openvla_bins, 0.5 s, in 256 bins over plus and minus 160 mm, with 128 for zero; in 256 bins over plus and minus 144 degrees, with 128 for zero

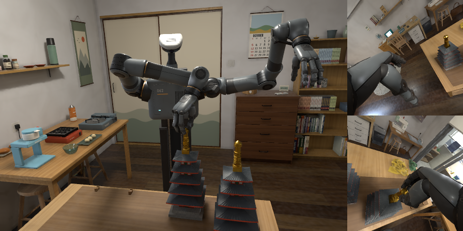R 48 55 919, 6 96 27, -75 22 -62, 16, tips 17 31 123, 25 64 124, 6 63 124, -14 42 56. L 486 -135 890, 4 96 28, 2 -28 96, 96, tips 17 13 122, 29 -106 123, 6 -107 125, -18 -107 121. Base. Camera 681, -4 -96 -28

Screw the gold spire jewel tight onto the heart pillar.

128 128 128 128 141 132 58 125 106 136 129 140 132 128 139 132 128 128 128 128 128 128 128 128 128 255 128 128 128 128 128 128 128 128 128 128 128 128 128 128 128
